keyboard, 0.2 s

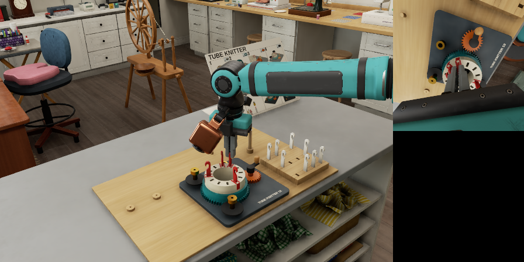R 72 548 904, 0 100 0, 91 0 -41, 4. Camera 674, -2 46 89, 100 5 0

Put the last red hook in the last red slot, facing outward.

> w1 z15
